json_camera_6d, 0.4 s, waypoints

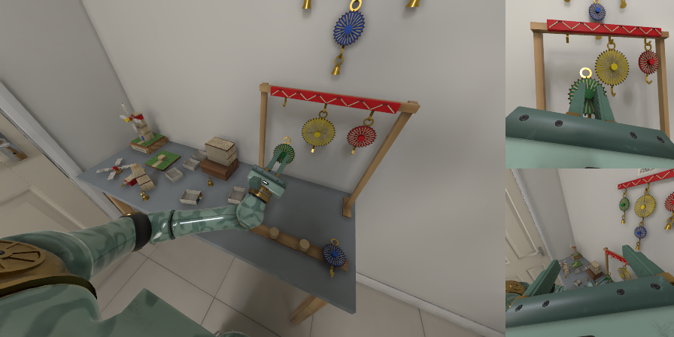R 214 -136 32, -54 -50 67, 83 -44 34, 110. L 93 -39 525, 52 -82 24, 85 49 -17, 17. Base. Head 24 42. Camera 585, 0 -74 -67
{"right": {"position": [0.214, -0.136, 0.032], "rotation": [-0.121, -0.746, -0.654, 0.831, -0.437, 0.345], "gripper": 0.110}, "left": {"position": [0.093, -0.039, 0.525], "rotation": [-0.021, -0.298, -0.954, 0.852, 0.494, -0.173], "gripper": 0.017}, "base": [0.000, 0.000, 0.000], "head": [0.421, 0.732]}

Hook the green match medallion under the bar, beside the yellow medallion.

{"right": {"position": [0.214, -0.136, 0.032], "rotation": [-0.121, -0.746, -0.654, 0.831, -0.437, 0.345], "gripper": 0.110}, "left": {"position": [0.074, -0.097, 0.522], "rotation": [-0.114, -0.020, -0.993, 0.883, 0.456, -0.110], "gripper": 0.013}, "base": [0.000, 0.000, 0.000], "head": [0.420, 0.732]}
